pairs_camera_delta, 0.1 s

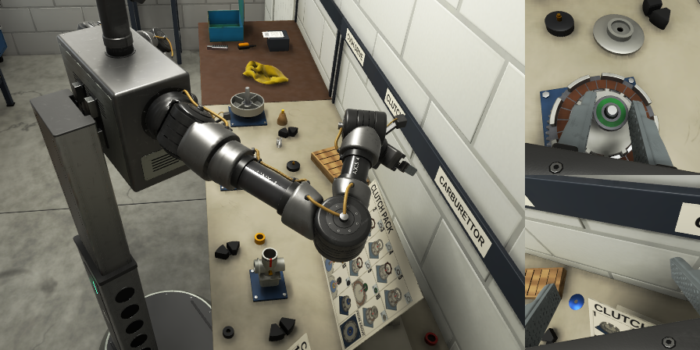R 343 -42 1159, 60 20 78, 59 54 -60, 110. L -85 -72 1614, 72 64 27, -28 62 -73, 33. Base. Camera 1105, 3 -76 -65

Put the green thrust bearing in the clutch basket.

R: position x=+0 y=+0 z=+0 | L: position x=-1 y=+11 z=+10 rotation rx=+0.1 ry=-0.1 rz=+0.0 grip=-6 | base forward=+0 left=+0 turn_left=+0.0
